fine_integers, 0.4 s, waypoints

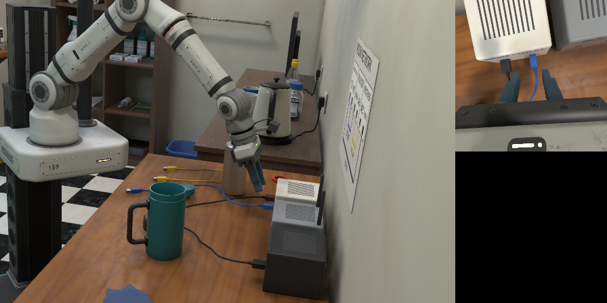R 640 343 102, 29 28 -92, 65 -76 -3, 36. Base. Camera 1637 -554 627, -75 58 -31, 59 80 9
64020,34330,10240,-27430,-10050,-5599,3594,0,0,0

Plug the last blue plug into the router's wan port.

57420,29942,12144,-28872,-2630,-5028,3594,-6,0,0
